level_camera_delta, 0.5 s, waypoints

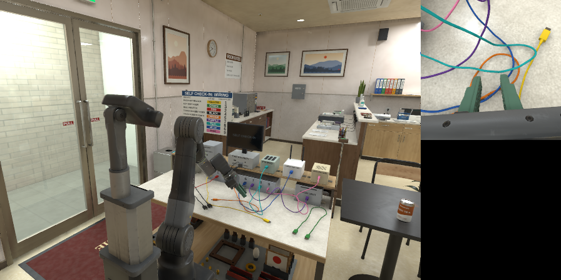R 193 580 1147, 63 77 -10, -16 0 -99, 27. Base. Camera 656, 0 24 97, 100 -2 0

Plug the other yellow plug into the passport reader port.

R584527366500571499500 B500500500
